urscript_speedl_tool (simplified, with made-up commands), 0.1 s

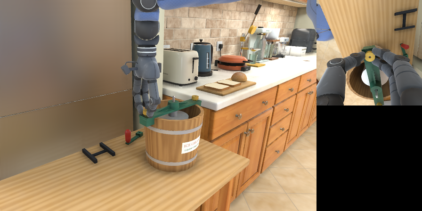R -32 273 721, 1 100 -1, -48 1 88, 15, tips 0 -21 177, 15 16 177, -15 17 178. Base. Camera 513, 1 34 94, 100 -2 0

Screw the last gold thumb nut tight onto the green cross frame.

speedl(in_tool([0.003, -0.002, -0.005, -0.03, -0.01, -0.23]), a=5)
rq_move(254)
set_thumb([0.000, -0.056, 0.015])
set_index([0.000, 0.025, 0.005])
set_middle([0.000, 0.044, 0.010])
set_base([0.000, 0.000, 0.00])
